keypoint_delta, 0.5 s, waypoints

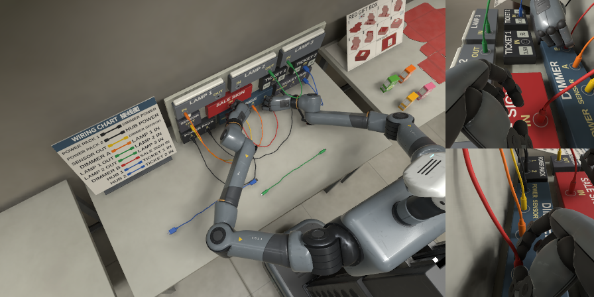R 208 1236 829, -45 61 65, -88 -23 -40, 0, tips 17 33 107, 25 55 109, 6 45 63, -14 42 57. L 45 1092 699, -39 60 70, -76 22 -61, 8, tips 17 -29 107, 25 -64 109, 6 -44 75, -13 -40 66. Base. Camera 1279, 0 90 43, 100 0 0

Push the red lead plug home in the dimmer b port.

R495500504502499501509502505t504524487i498477482m500500501r500499500 L500500500503499503497501497t500500500i500500500m500500500r500500500 B500500500
